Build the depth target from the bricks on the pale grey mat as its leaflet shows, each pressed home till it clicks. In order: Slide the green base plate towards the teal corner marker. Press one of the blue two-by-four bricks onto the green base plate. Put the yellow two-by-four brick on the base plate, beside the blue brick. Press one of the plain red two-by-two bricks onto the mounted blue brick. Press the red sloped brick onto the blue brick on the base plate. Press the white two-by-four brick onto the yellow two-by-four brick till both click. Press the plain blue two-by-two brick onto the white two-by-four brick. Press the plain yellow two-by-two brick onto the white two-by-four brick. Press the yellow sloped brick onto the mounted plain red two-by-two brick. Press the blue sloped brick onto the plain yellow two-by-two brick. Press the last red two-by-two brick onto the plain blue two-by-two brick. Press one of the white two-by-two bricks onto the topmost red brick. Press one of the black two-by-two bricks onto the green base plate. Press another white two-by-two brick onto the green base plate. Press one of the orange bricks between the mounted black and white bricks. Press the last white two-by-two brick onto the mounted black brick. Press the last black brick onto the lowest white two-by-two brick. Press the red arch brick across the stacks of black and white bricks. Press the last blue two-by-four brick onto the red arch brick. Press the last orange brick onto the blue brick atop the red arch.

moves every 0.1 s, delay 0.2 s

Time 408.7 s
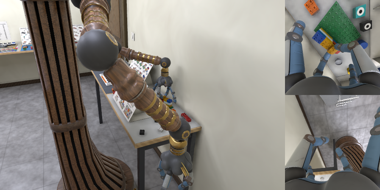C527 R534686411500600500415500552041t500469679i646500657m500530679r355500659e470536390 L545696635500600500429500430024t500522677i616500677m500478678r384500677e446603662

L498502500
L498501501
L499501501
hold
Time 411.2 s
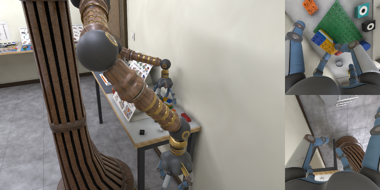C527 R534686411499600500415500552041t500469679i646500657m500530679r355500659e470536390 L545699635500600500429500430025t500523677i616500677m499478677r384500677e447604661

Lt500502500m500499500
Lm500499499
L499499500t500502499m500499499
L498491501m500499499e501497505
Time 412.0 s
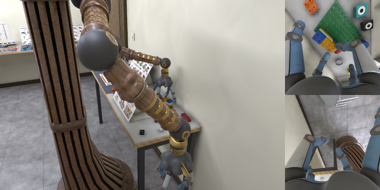C527 R534686411499600500415500552041t500469679i646500657m500530679r355500659e470536390 L544694636500600500428500431032t500527676i616500677m500475677r384500677e442603665

L467469528498512499500t500503502i521500487m500496502r483500490e469482540
L463468532497514499500i515500489r484500489e465482537
L462468533496515500500t500502501i510500492r487500490e462482532
L461467533496515500500i507500494r490500492e463481529
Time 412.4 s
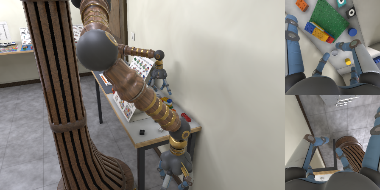C527 R534686411500600500415500552041t500469679i646500657m500530679r355500659e470536390 L531681647504600497417502444038t500529678i637500665m500471679r367500668e426598680

L461467533497515500500e463479528
L462467534497515500500r497500497e464476526
L462467534496515501500
L460469535496516501500
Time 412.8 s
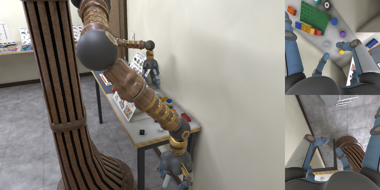C527 R534686411500600500415500552041t500469679i646500657m500530679r355500659e470536390 L514666661505600492406502465040t500530679i645500658m500470679r355500659e407589692

L459472536496516501500r497500497
L457479537495517501500
L455488538495518501500
L455500539495518501500e466477509
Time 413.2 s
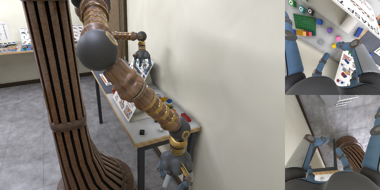C527 R534686411500600500415500552041t500469679i646500657m500530679r355500659e470536390 L497653676502599486401501489040t500530679i645500658m500470679r357500661e390578700

L455511538495517501500e471480506
L457522535496516501500r496500496
L460530533496516501500
L463535531496515502500
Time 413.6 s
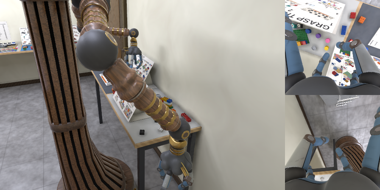C527 R534686411500600500415500552041t500469679i646500657m500530679r355500659e470536390 L475656694497598478402501519040t500530679i645500658m500470679r357500660e375570702

L465537529497514502500
L464538528498514502500r495500496
L464537527498514502500
L467534526498513502500r497500497
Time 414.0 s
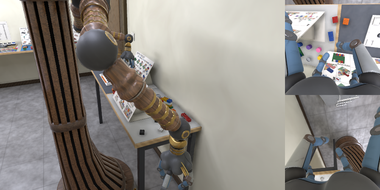C527 R534686411500600500415500552041t500469679i646500657m500530679r355500659e470536390 L461671706490596474408500539040t500530679i645500658m500470679r357500660e372570701

L470532523498511502500
L475527519499509501500e507501502
L480521515499508501500e507500502
L486514511500506501500
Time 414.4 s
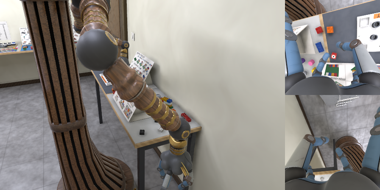C527 R534686411500600500415500552041t500469679i646500657m500530679r355500659e470536390 L447686717482594472417501555040t500530679i645500658m500470679r354500657e374571701

L491509507501504501500
L495504504
L497501501
L498500499500500500500
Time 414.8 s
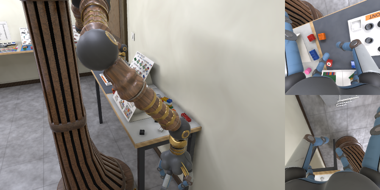C527 R534686411500600500415500552041t500469679i646500657m500530679r355500659e470536390 L441692721479594473422500562040t500530679i645500658m500470679r354500657e376572701

hold
L500500500
L500506499
L500513498
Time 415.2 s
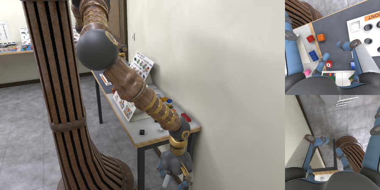C527 R534686411500600500415500552041t500469679i646500657m500530679r355500659e470536390 L441692721479594473422500562040t500530679i645500658m500470679r354500657e376572701

L500514498
L500511500
L500507500
L499504500
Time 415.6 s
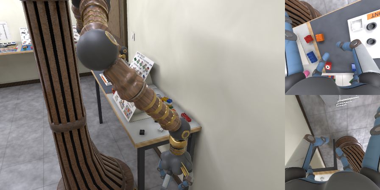C527 R534686411500600500415500552041t500469679i646500657m500530679r355500659e470536390 L441698721478594473422500562040t500530679i645500658m500470679r354500657e379575700

L498503498r501500501
L498502495
L498501492
L498500489
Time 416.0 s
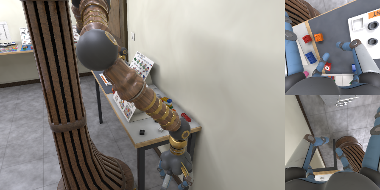C527 R534686411500600500415500552041t500469679i646500657m500530679r355500659e470536390 L441699720479594474422500562040t500530679i645500658m500470679r352501656e378576699

L498500488r503499503
L498500489r504499503
L498500490r504499504
L497501492
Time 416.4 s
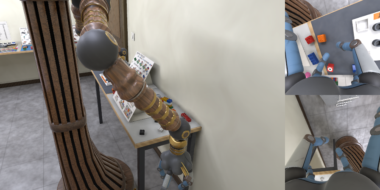C527 R534686411500600500415500552041t500469679i646500657m500530679r355500659e470536390 L441699715479594474422500562040t500530679i645500658m500470679r352500656e376576698

L495501491r503500503
L493500489r503500503
L490500485r502500502
L487501481e488498497
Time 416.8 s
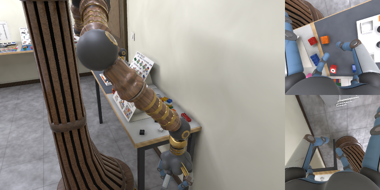C527 R534686411500600500415500552041t500469679i646500657m500530679r355500659e470536390 L439699711479594474422500562040t500530679i645500658m500470679r352500656e373576697

L486501478
L485500478
L485500478r502500501
L485500478
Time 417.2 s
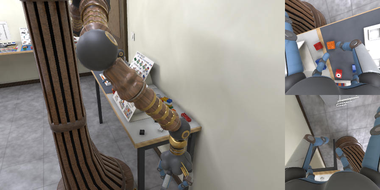C527 R534686411500600500415500552041t500469679i646500657m500530679r355500659e470536390 L434699702479594474422500562040t500530679i645500658m500470679r352500656e365576694

L486501479r502500502
L486501479r501500501e491494499
L487501480e496487507
L488501484r501500500e497489506
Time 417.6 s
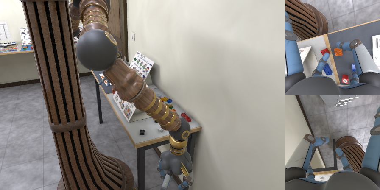C527 R534686411500600500415500552041t500469679i646500657m500530679r355500659e470536390 L428699693480595475422500562040t500530679i645500658m500470679r354500658e359574692

L491500488r502500501e498493504
L494500492r504500502e501493505
L496501495r505500503e503495505
Lr502500501
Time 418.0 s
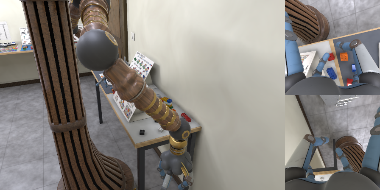C527 R534686411500600500415500552041t500469679i646500657m500530679r355500659e470536390 L425699687479594474422500562040t500530679i645500658m500470679r354500657e357570694

Lr499500499
Lr498500499
L498500500
L499493501
L500486502499501500500r502500502
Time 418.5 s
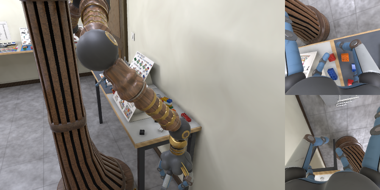C527 R534686411500600500415500552041t500469679i646500657m500530679r355500659e470536390 L424699687479594474422500562040t500530679i645500658m500470679r354500657e357569694

L507488510502507498500
L515495520505514495500r501500501
L521502528507520492500r499500500
L524506534508524490500
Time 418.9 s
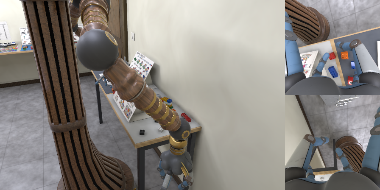C527 R534686411500600500415500552041t500469679i646500657m500530679r355500659e470536390 L428695691480596480429500571040t500530679i645500658m500470679r355500658e359566697

L525508534508525489500
L522509531506523489500
L517508526505518490500
L514505521504514492500
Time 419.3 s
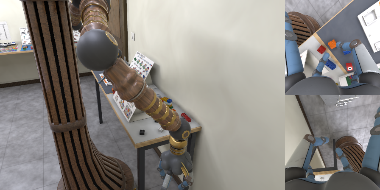C527 R534686411499600500415500552041t500469679i646500657m500530679r355500659e470536390 L438698705489599494456501590040t500530679i645500658m500470679r354500657e365563702

L510504515503510494500
L506503510502507495500
L502501505
L500500501500501499500
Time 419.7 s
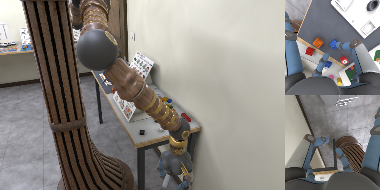C527 R534686411500600500415500552041t500469679i646500657m500530679r355500659e470536390 L444701713498600499475500597040t500530679i645500658m500470679r354500657e367563703

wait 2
L499499500
hold
L499502500
L498509500500499500500
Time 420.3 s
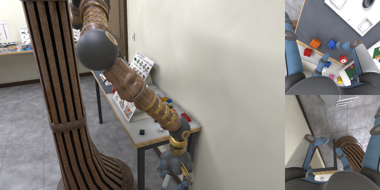C527 R534686411500600500415500552041t500469679i646500657m500530679r355500659e470536390 L445701714500600500477500597040t500530679i645500658m500470679r354500657e367562703

L498515500500498500500
L499516500
L500514500t500495500m500505500
L499510500
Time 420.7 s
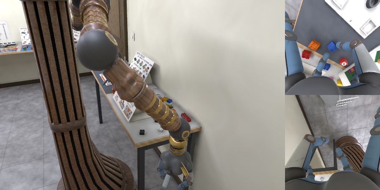C527 R534686411500600500415500552041t500469679i646500657m500530679r355500659e470536390 L445706714500600499475501597040t500530679i645500658m500470679r354500657e368566702

L499506500t500495500m500505500
Lt500495500m500506500
L499500500t500495500m500505500
Lt500497499m500505498
